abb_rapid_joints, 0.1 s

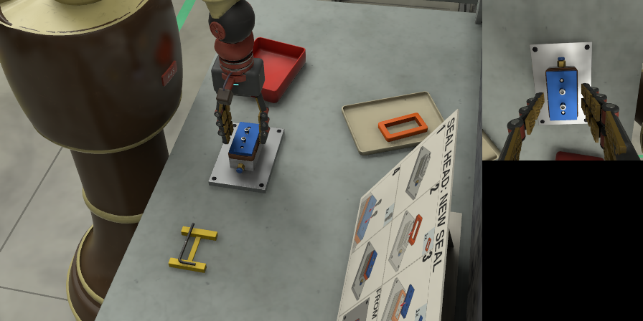R joints 12 6 63 96 2 14 -115, 417 -81 926, 1 1 -100, -98 -18 -1, 62. Torso joints 403. Camera 929 -1018 1945, -34 61 -72, 91 42 -8
MoveAbsJ [12.4,6.4,63.3,96.2,2.4,13.6,-114.8], vmax, fine, tool0;
g_MoveTo 62.3;
Set_torso [403.5];

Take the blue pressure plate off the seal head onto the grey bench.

g_MoveTo 38.3;
